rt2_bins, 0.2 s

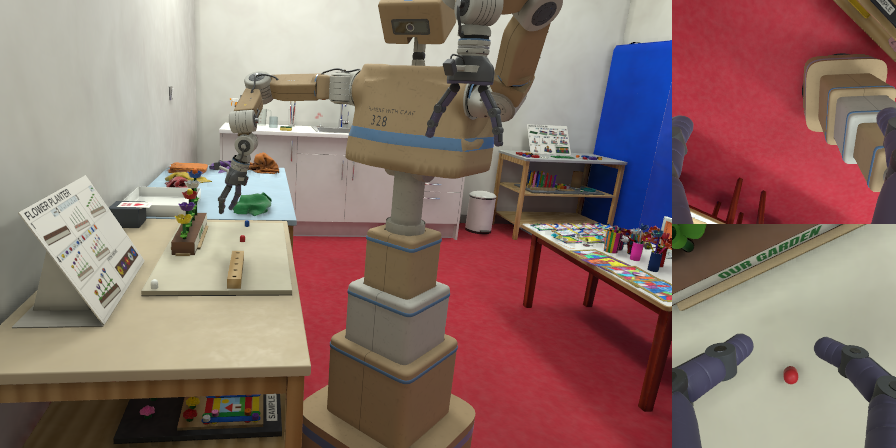R 332 -505 131, 12 -29 -95, -92 -39 0, 43, tips 0 -30 146, 0 29 147. L 417 380 475, 0 0 -100, 0 -100 0, 126, tips 0 75 146, 0 -74 147. Base. Camera 1336 860 562, -73 -63 -27, -67 74 5

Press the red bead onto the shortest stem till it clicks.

0 114 149 100 124 127 144 168 128 128 128 128 128 128 128 128 128 128 128 128 0 128 128 128 128 128 128 128 128 128
